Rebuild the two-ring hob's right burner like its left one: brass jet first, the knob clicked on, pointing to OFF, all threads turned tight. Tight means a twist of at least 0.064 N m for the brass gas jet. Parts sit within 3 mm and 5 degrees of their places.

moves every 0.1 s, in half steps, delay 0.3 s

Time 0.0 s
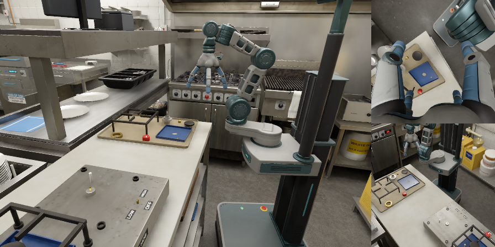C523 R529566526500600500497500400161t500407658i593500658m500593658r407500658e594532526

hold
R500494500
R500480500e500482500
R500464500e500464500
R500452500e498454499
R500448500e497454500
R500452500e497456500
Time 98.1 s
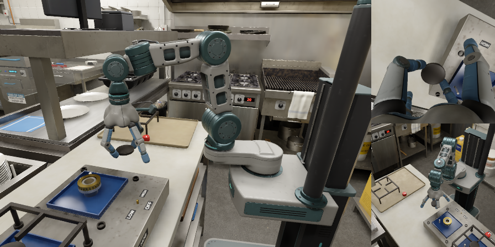C523 R450592409501600501438501421053t500465657i600500655m500536657r403500656e518515428

R460486411
R466494427
R475504446
R486508468
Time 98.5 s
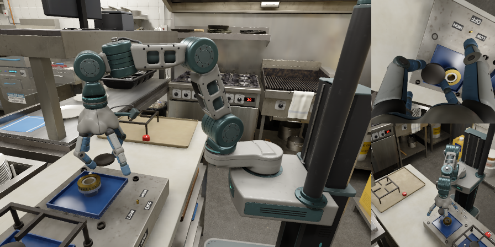C523 R441589388501600501438501421053t500465657i600500655m500536657r403500656e507520415

R495504487
hold
hold
hold
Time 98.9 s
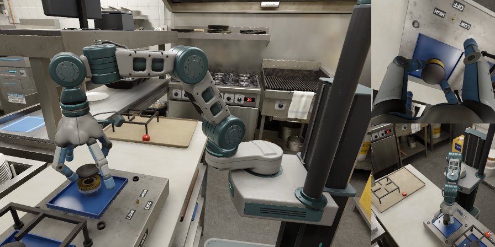C523 R435589376501600501438501421053t500465657i600500655m500536657r403500656e500524407

hold
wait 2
R500516503
R502528504
R502524504
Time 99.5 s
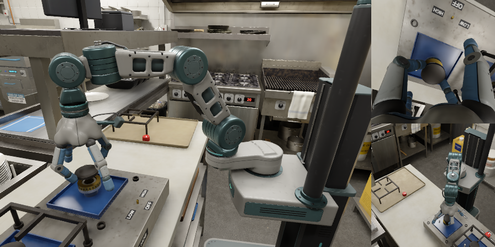C523 R435589375500600500438500421053t500465657i600500655m500536657r403500656e500525407

R502510501
R503502500
R503500500
R500500503
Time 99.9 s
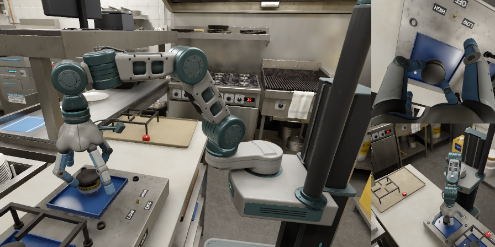C523 R435593376500600500438500421053t500465657i600500655m500536657r403500656e500524407

R498500503
R496500502
R497500498
R500500497
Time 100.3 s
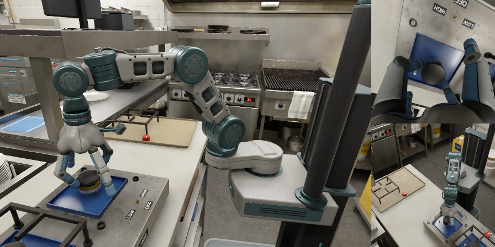C523 R435594376500600500438500421053t500465657i600500655m500536657r403500656e500524407

R501502498
R503502500
R502502501
R500502503
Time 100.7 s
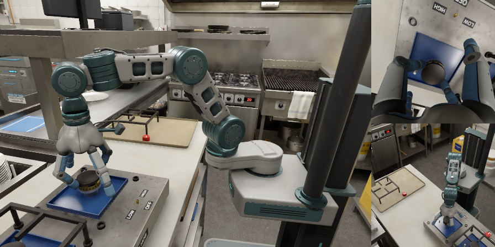C523 R435594376500600500438500421052t500465657i600500655m500536657r403500656e499525407

R500506503
hold
hold
R500502500
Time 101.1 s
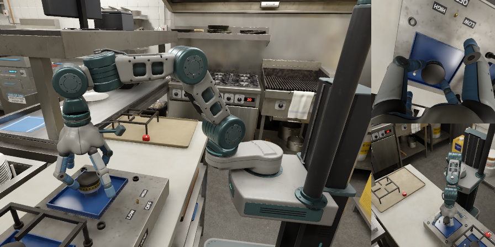C523 R435595376500600500438500421053t500465657i600500655m500536657r403500656e500525407

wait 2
Rt500507499m500484495
Rt500494502i499500500m500501502r501500500
Rt500471506i496500501m500526506r502500501
Rt500449502i494500502m500549503r503500501
Rt500452499m500553498
Rt500468495r502500501
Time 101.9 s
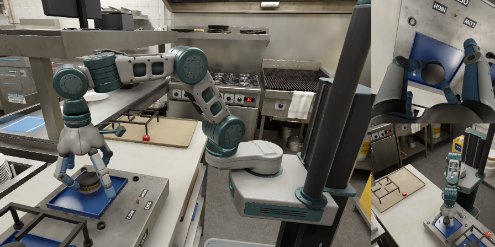C523 R435595376500600500438500421056t500462658i599500655m500537658r404500656e500524407

Rt500487496m500519495
hold
hold
R502480511t500511499i488500500m500489499r512500500
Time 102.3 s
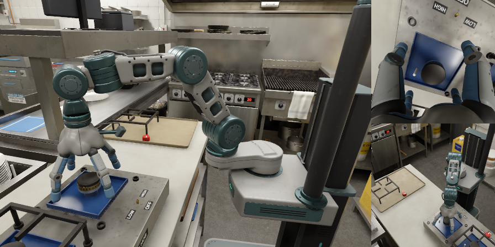C523 R435596376500600500438500421156t500411660i594500657m500586660r406500657e500525407

R503462527500498500500t500512500m500489500
R505458559500496500500t500511500i488500500m500489500r511500500
R507470588500492500500t500511499i489500499m500489499r510500499
R510484605500492500500t500511500i489500500m500489500r511500500
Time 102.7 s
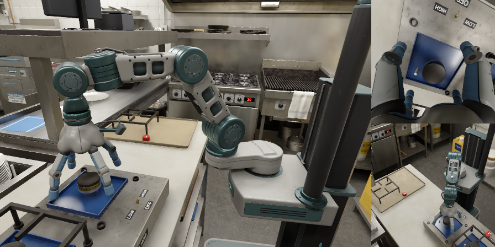C523 R435593377500600500438500421156t500413658i589500658m500588658r412500658e500524408

R511494610500492500500t500511500i488500500m500489500r511500500
R511504610500492500500t500505500i489500500m500490500r511500500
R511508610500492500500t500504500i495500500m500496500r504500500
R511508610501490498500t500504500i496500500m500496500r504500500
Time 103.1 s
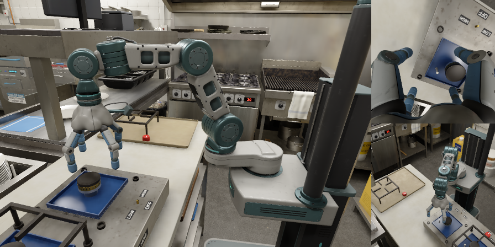C523 R436588393500600500442500419132t500425657i576500657m500576658r423500658e504520418

R511508610501490498500t500502500i497500500
R511510610501492498500t500506500i490500500m500490500r509500500
R512510611500492500500t500502500i496500500m500497500r503500500
R511510610500492500500t500508500i489500500m500489500r511500500
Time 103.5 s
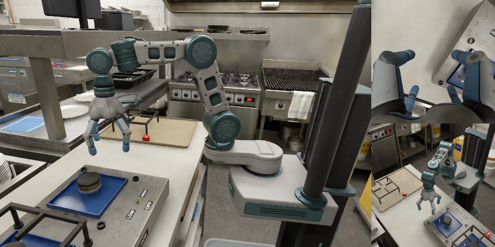C523 R439589419500600500448500414116t500433658i567500658m500568658r432500658e509517430

R510508612500492500500t500499500i504500500m500503500r498500500
R510510612500492500500t500498500
R511510610502492501500
R511510610503492500500
